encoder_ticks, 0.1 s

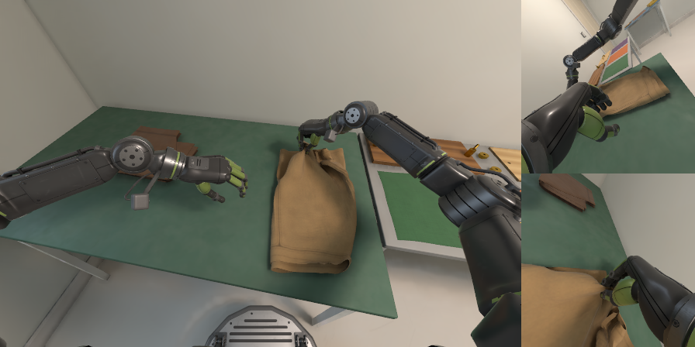R joints 68 36 -64 72 83 -54 -20, 627 -151 850, 8 9 -99, 67 73 12, 0, tips 14 36 126, 25 47 125, 7 52 128, -10 43 56, -22 41 51. L joints 71 59 -77 119 110 -41 -37, 390 74 905, 6 -34 -94, -12 93 -35, 39, tips 15 -20 125, 21 -75 125, 4 -74 126, -13 -74 121, -28 -77 109. Torso joints 342. Base. Head 0 48. Camera 102 0 1309, 67 0 -75, 0 -100 0
2822,2457,1319,2872,2993,1431,1821,0,14,36,126,25,47,125,7,52,128,-10,43,56,-22,41,51,2859,2718,1173,3406,3299,1584,1627,39,15,-20,125,21,-75,125,4,-74,126,-13,-74,121,-28,-77,109,342,0,0,2048,2047,2595

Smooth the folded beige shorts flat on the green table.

2796,2474,1349,2911,3012,1479,1800,0,19,73,109,18,34,118,4,32,116,-11,43,56,-21,40,52,2859,2718,1173,3406,3299,1584,1627,40,15,-19,124,21,-75,125,4,-74,126,-13,-74,122,-27,-76,109,342,0,0,2048,2048,2595
